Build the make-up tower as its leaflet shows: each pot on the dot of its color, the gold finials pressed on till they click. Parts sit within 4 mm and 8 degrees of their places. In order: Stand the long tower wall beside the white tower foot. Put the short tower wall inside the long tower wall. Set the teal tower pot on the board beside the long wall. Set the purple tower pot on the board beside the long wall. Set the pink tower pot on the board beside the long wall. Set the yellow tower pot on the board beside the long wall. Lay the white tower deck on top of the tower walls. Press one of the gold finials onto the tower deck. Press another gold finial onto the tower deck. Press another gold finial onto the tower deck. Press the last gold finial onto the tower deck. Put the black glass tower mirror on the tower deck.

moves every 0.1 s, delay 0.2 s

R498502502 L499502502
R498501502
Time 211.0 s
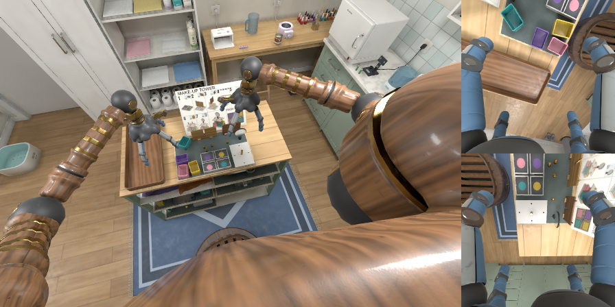C561 R510685404491600501552504585195t500390679i609500679m500609679r391500679e604616357 L405696378503600502598498481195t500610679i610500679m500390679r390500679e365635284

hold
R499501501e514501492 L498502501e495507489
Re514503492 Le494509489
Re514504493 Le494510490
Re513504493 Le494511491
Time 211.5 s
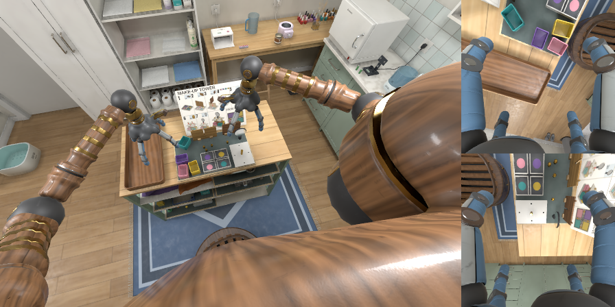C561 R511684404491600501552504585195t500390679i609500679m500609679r391500679e604616358 L406695377503600503598498481195t500610679i610500679m500390679r390500679e364635284

Re513506493 Le494512491
Re513507494 Le493513492
Re514507495 Le493514493
Re514508495 Le493515493
R498500502e513509495 Le493515494
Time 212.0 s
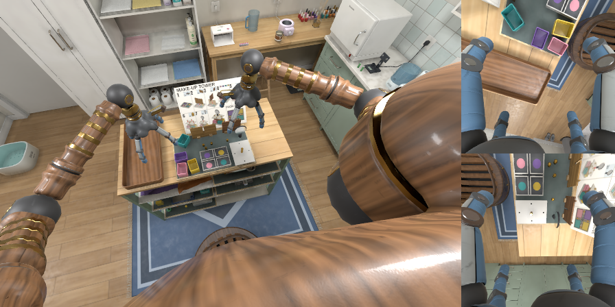C561 R511677404491600501552504585195t500390679i609500679m500609679r391500679e605612359 L406688377503600503598498481195t500610679i610500679m500390679r390500679e363632285

Re513510495 Le493515494
Re513509496 L498501502e493516495
Re513509496 Le493517496
Re512510496 Le493517496
Re512510496 Le493516496
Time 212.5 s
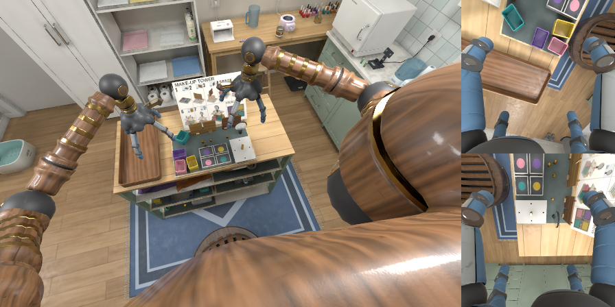C561 R511666404491600501552504585195t500390679i609500679m500609679r391500679e606608361 L406677377503600503598498481195t500610679i610500679m500390679r390500679e361629286

Re512510496 Le493515497
Re512510497 Le494515497
Re511509497 Le494515498
Re511509497 Le494515498
Re511509497 Le494515498
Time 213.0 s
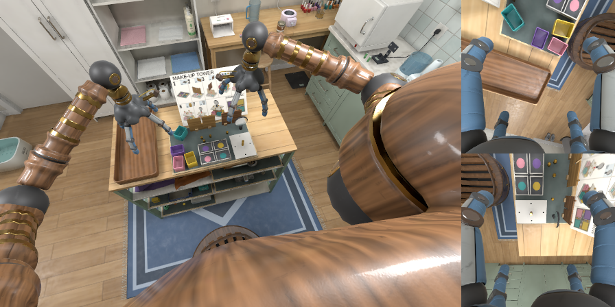C561 R511654404491600501552504585195t500390679i609500679m500609679r391500679e607602363 L406666377503600503598498481195t500610679i610500679m500390679r390500679e359624289

R498502501e511509497 Le494514499
Re510509497 Le494514499
Re510508497 Le495514499
Re510507497 L499503501e495513499
Re510507497 Le495512499
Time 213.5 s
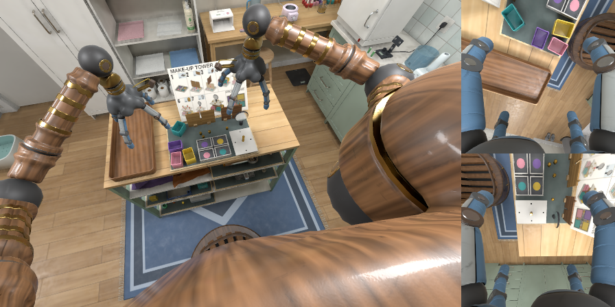C561 R511643404491600501552504585195t500390679i609500679m500609679r391500679e607597365 L406654377503600503598498481195t500610679i610500679m500390679r390500679e358620291

Re510507497 Le495512500
Re510507497 Le495511500
Re510505497 Le495509499
R498502501e510503496 Le496507498
Re510502495 Le497506498
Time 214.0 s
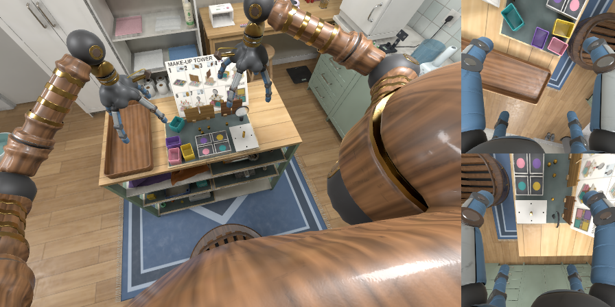C561 R511633404491600501552504585195t500390679i609500679m500609679r391500679e607591367 L406645377503600503598498481195t500610679i610500679m500390679r390500679e357615294

hold
Re509501495 Le497505496
hold
hold
R498502502
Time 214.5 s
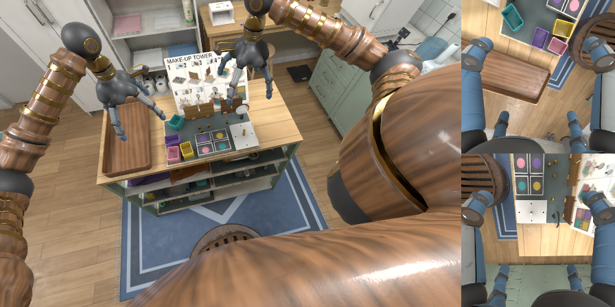C561 R511630403491600501552504585195t500390679i609500679m500609679r391500679e606590368 L406641377503600503598498481195t500610679i610500679m500390679r390500679e357613295

hold
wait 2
Ri504500499r496500499
Ri514500494r486500494
Ri521500489r479500489
Ri524500486r476500486
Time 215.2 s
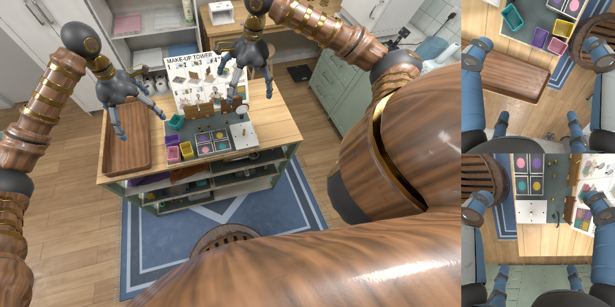C561 R511631404491600501552504585195t500390679i614500678m500609679r386500678e606590368 L406642377503600503598498481195t500610679i610500679m500390679r390500679e357613295

Ri519500488r481500488
Ri513500491r487500491
Ri509500493r491500493
Ri507500495r493500495
Rt500501500i506500496m500499500r494500496
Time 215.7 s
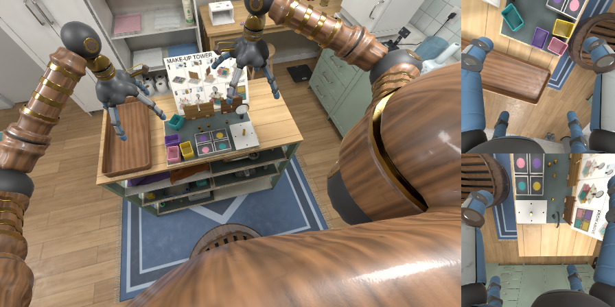C561 R511631404491600501552504585195t500390679i640500662m500609679r360500662e606590368 L406642377503600503598498481195t500610679i610500679m500390679r390500679e357613295

R498503501500499500500t500507500m500494500 L491502498501500501500e489498488
R497505501501496500500t500512500m500488500e513490494 L481502493503500502500e477491478
R493513502502491500500t500507501m500492502e514483495 L470502488505500503500e465480466
R490523503504485499500t500497500m500501500e511492494 L462502484506500504500e457469457
R487530505505480499500t500499499m500499499e507504494 L459502482507500504500e456462451
